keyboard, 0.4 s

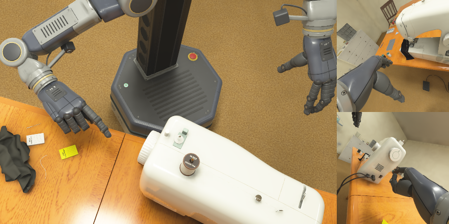R -92 781 328, 46 76 -46, 54 -65 -53, 0, tips 33 78 94, 29 110 121, 6 40 64, -10 38 59, -22 37 55. L 374 663 407, -7 100 -5, -43 2 90, 96, tips 15 12 123, 21 -106 124, 4 -106 125, -13 -107 122, -28 -104 102. Camera 889, 11 89 44, 99 -12 0

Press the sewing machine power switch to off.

R> d1 r1 w1 thumb -1 -2 2 index -1 0 0 middle 0 0 1
